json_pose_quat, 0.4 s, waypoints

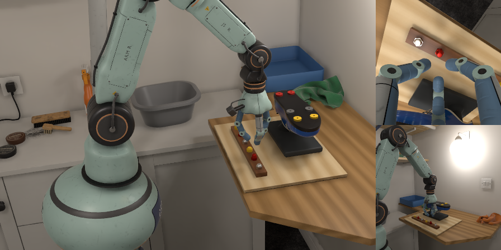R 373 70 1003, 0 0 -100, -11 99 0, 26, tips 0 -21 147, 18 11 147, -18 11 147. Base. Camera 184 -1139 1690, 0 89 -46, 100 -4 -7
{"arm": {"position": [0.373, 0.070, 1.003], "rotation": [0.002, 0.057, -0.998, 0.002], "gripper": 0.026, "thumb": [0.000, -0.021, 0.147], "index": [0.018, 0.011, 0.147], "middle": [-0.018, 0.011, 0.147]}, "base": [0.000, 0.000, 0.000]}

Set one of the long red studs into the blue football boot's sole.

{"arm": {"position": [0.369, 0.071, 0.941], "rotation": [0.000, 0.062, -0.998, 0.001], "thumb": [0.000, -0.022, 0.146]}}
